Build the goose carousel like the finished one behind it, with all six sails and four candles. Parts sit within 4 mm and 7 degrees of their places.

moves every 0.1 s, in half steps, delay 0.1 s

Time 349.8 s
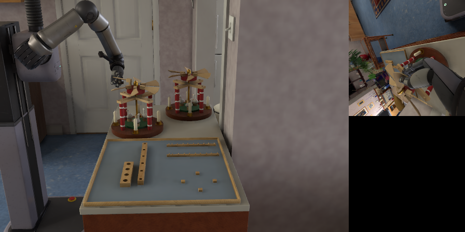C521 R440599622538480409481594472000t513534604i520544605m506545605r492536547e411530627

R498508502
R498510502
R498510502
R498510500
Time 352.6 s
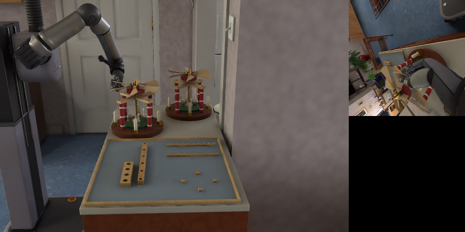C521 R440604622538480409481594472000t513534604i520544605m506545605r492536547e412533628

hold
R500498502
hold
hold
hold
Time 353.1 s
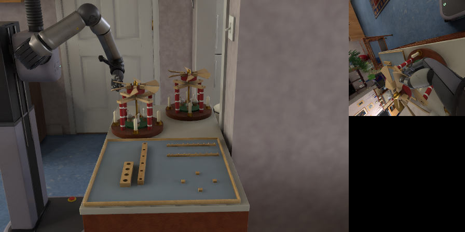C521 R440604622538481409481594472000t513534604i520544605m506545605r492536547e412533628

Rt502512495i498493497m499495497
Rt501504499i499498499m500498499
Rt500499500i500501500m500501500
Rt500498500i500502500m500502500
Rt500497500i500503500m500503500
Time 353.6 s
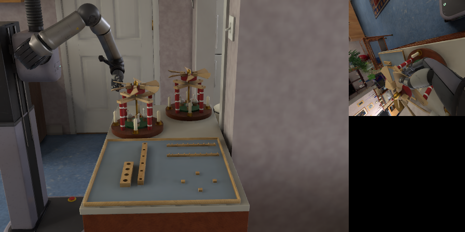C521 R440604622538480409481594472000t513533604i520545605m506546605r492536547e412533628

Rt500496500i500504500m500504500
Rt500491500i500509500m500508500r500499504
Ri500508500r500499505
Ri500506500r500500506
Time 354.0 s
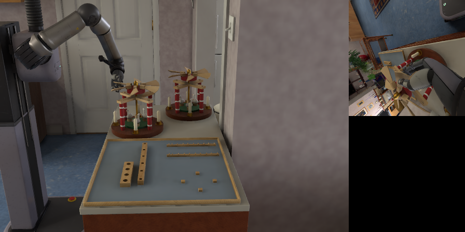C521 R440604622538480409481594472010t513528604i520550605m506551605r492535547e412533628

Rr500499505
R495500503
R480500510m499501500r500499502
R464500522502496502500t500496500i500504500m499505500
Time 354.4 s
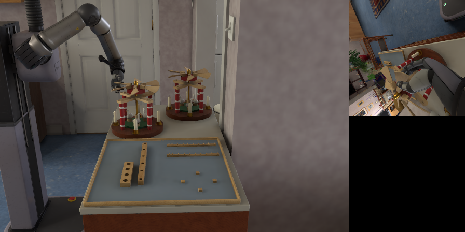C521 R440604622538480409481594472020t513523604i520556605m506555605r492534554e412533628

R464500534507482507500t500487500i500512500m500513500
R477500539514464509500t500486500i500514500m500514500
R498502541519448514500
R512504538522438516500m500504500
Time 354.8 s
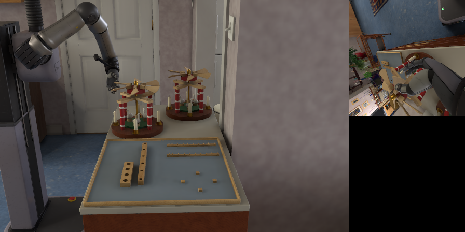C521 R435604627546485413481594473040t513513604i520566605m505567605r492534555e410531630

R520504539522432518500
R522504538522430518500
R520500539518430517500
R517498542514428518500
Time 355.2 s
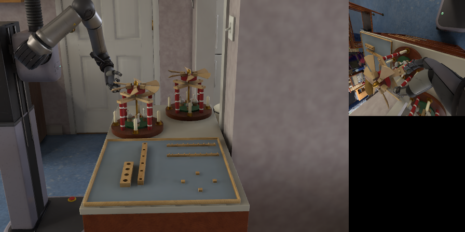C521 R439606634576501435480596478049t513508604i520570605m505570605r492534555e408526625

R513496542509426514500
R509494545507426513500
R505494546504426509500
R505492546502426508500
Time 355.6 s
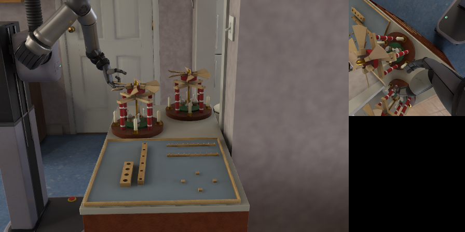C521 R442606643596512474481595476049t513508604i520571605m505570605r492534555e406521617

R503492546499426506500
R501490547497426507500
R497490546497424505500
R495490546494424501500
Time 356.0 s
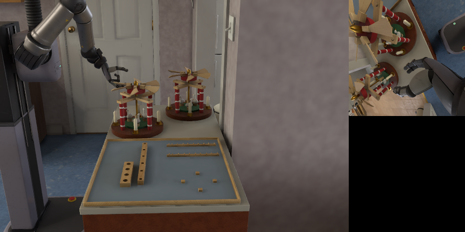C521 R443605652597517517489595470049t513508604i520571605m505570605r492534555e403519608

R495490546494424499500
R493488546491426498500
R491488545489426496500
R486488542489426494500
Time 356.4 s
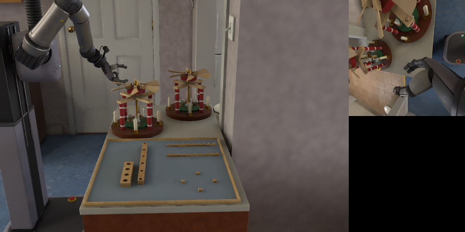C521 R441603661580519557503593465049t513508604i520571605m505570605r492534555e402518599

R481488539489426494500
R479488535488426492500
R473490530488426492500
R468490525488426490500
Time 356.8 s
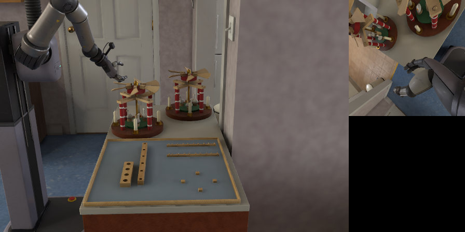C521 R438601669549521584522591464049t513508604i520571605m505570605r492534555e399517593

R464492522488426490500
R458492517485426489500
R456492513485426487500
R455492511485428487500
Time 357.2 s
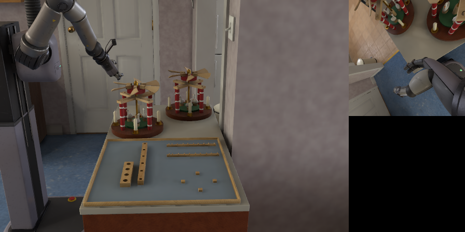C521 R430600673510526596542586472049t513508604i520571605m505570605r492534555e396516590

R457494509487428486500
R458494504487428488500
R460494502487426488500
R461496500485426489500
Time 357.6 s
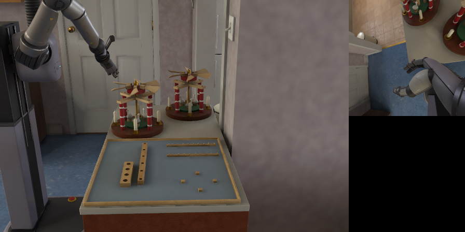C521 R422599674472535589558580487049t513508604i520571605m505570605r492534555e395515589

R463496497485426487500e507504507
R462496495485428487500
R466496493485428487500
R467498490485428489500
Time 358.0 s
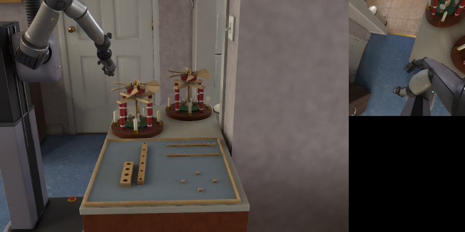C521 R414599673440545567565575508049t513508604i520571605m505570605r492534555e395515590

R469498488485426489500
R471496486486426491500
R472496483484426491500
R476496480484428491500
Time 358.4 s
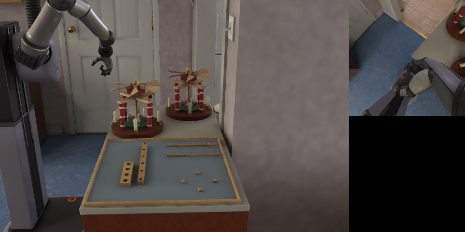C521 R408599669422554532562572530049t513508604i520571605m505570605r492534555e397516594

R479496478482428493500
R481494475482428493500
R482494473481428496500
R484492473479428496500
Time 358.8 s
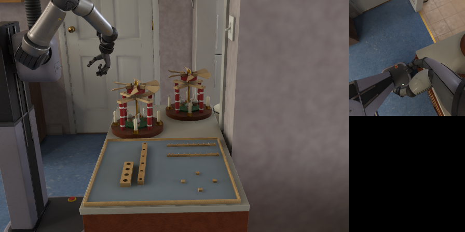C521 R404598664420559491549574547049t513508604i520571605m505570605r492534555e399516599

R488490470477428497500
R490488471477428499500
R494488469474430501500e506502542
R498486470472430502500e504502542
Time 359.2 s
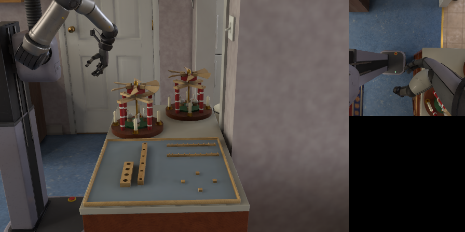C521 R403597657433557452529579554049t513508604i520571605m505570605r492534555e400516606

R499482467470430502500
R504480469468432504500
R504476469464434505500
R506474470463436508500
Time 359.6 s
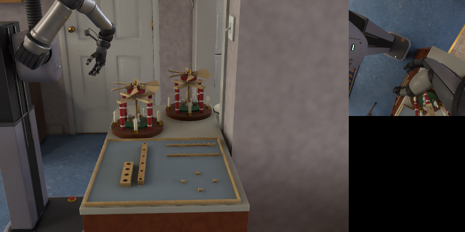C521 R403594650460545420506588547049t513508604i520571605m505570605r492534555e400516614

R509470472459438508500
R511468473457440509500
R512464477453442510500
R512464479455446509500
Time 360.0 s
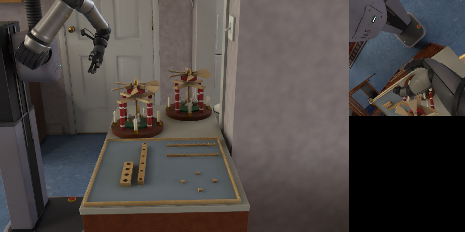C521 R406588645492523403488596524049t513508604i520571605m505570605r492534555e398516622

R507472486467462507500
hold
hold
hold
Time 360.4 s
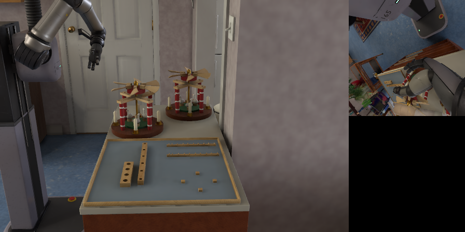C521 R409583642516502401481598499049t513508604i520571605m505570605r492534555e396515628

hold
R505486495482484504500e500504510
R510474488467468507500e496504519
R511468485460462506500
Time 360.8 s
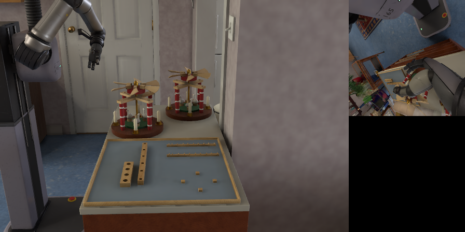C521 R409581641521498402480598494049t513508604i520571605m505570605r492534555e396516628

R508472488466468505500
R505482493
R503490495490492502500
hold
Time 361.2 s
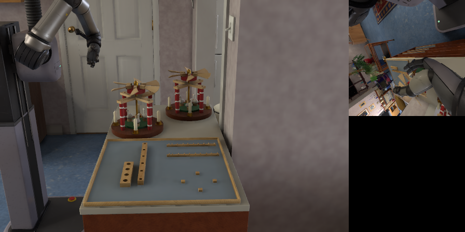C521 R411577639537482409481594473049t513508604i520571605m505570605r492534555e394516631

hold
hold
hold
hold
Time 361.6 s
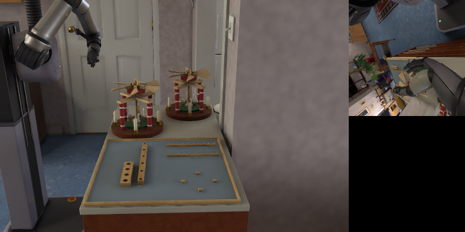C521 R412576639538481409481594472049t513508604i520571605m505570605r492534555e394516631

hold
hold
hold
hold
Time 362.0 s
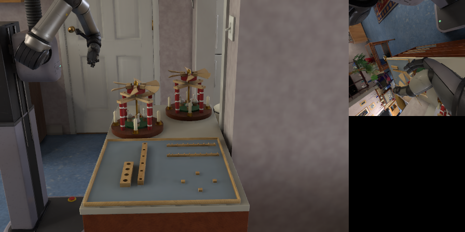C521 R412576639538481409480594472049t513508604i520571605m505570605r492534555e394516631

done
